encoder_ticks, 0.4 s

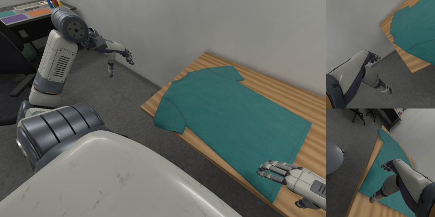R joints 4 76 -14 135 90 -58 -40, 359 -229 93, 14 0 -99, 18 98 2, 96, tips 15 -12 123, 21 106 124, 4 106 125, -13 107 122, -28 104 102. L joints -23 58 60 127 75 -96 8, 355 482 220, 0 0 -100, -100 0 0, 96, tips 15 12 123, 21 -106 124, 4 -106 125, -13 -107 122, -28 -104 102. Torso joints 658. Base. Head 39 54. Camera 107 46 560, 46 37 -81, 63 -78 0
2091,2913,1893,3586,3071,1394,1594,96,15,-12,123,21,106,124,4,106,125,-13,107,122,-28,104,102,1787,2703,2731,3491,2903,954,2136,96,15,12,123,21,-106,124,4,-106,125,-13,-107,122,-28,-104,102,658,0,0,2048,2489,2665

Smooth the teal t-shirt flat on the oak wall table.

2081,2906,1884,3582,3057,1402,1588,68,15,8,124,21,86,126,4,87,125,-12,87,122,-27,89,109,1784,2669,2685,3524,2947,999,2016,68,15,-7,124,21,-86,126,4,-87,125,-13,-86,122,-27,-89,109,658,0,0,2048,2489,2665
